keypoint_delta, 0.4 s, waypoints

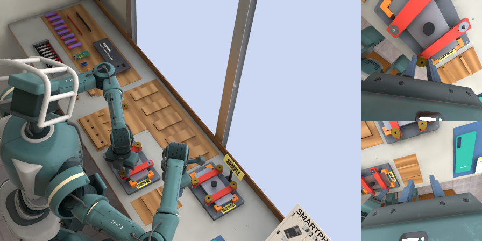R 53 1373 846, 0 100 0, 54 -1 -84, 40. L -137 1492 987, 0 100 0, 94 0 -35, 25. Base. Camera 1545, 4 77 64, 100 -5 0

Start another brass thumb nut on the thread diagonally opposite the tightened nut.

R500500500 L500502500493500494508500506 B500500500
